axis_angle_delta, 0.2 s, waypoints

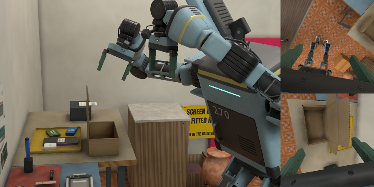R 431 -402 322, 42 0 -91, 89 -18 41, 110. L 431 -26 409, 0 0 -100, 0 -100 0, 110. Base. Camera 1158 1019 693, -50 -82 -28, -86 52 2

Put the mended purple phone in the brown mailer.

right position: 0.0 -0.1 0.0; rotation: 0.95 -0.27 0.13 0.1
left position: 0.0 -0.1 0.0; rotation: 1.00 -0.02 0.05 0.1
base: 1.4 -2.9 0.4
